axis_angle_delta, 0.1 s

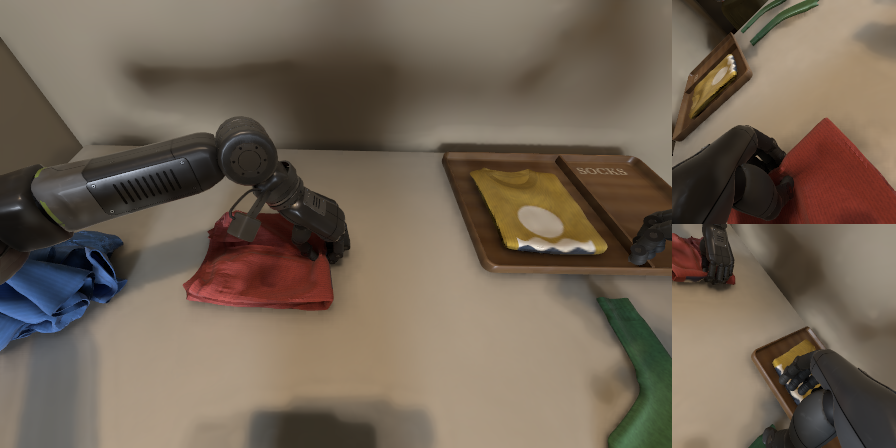R 358 -356 943, 1 0 -100, 91 42 0, 55, tips 15 12 124, 21 82 125, 4 82 125, -12 82 122, -28 84 109. L 483 50 795, 0 10 -99, 3 99 10, 5, tips 16 -43 119, 20 -62 123, 4 -65 123, -13 -66 122, -28 -68 110. Base. Head 0 36. Camera 198 26 1212, 65 -2 -76, 0 -100 2

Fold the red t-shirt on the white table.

right gripper: 5.5; thumb: 0.0 0.0 0.0; index: 0.0 -0.1 0.0; middle: 0.0 0.0 0.0; ring: 0.0 0.0 0.0; little: 0.0 0.0 0.0
left position: 0.0 0.2 0.0; rotation: 0.46 0.89 -0.01 0.1; gripper: 0.0; thumb: 0.1 -0.5 -0.1; index: 0.0 0.6 -0.1; middle: 0.0 0.3 -0.1; ring: 0.0 0.4 0.0; little: 0.0 0.4 0.0
base: 0.0 0.0 0.0
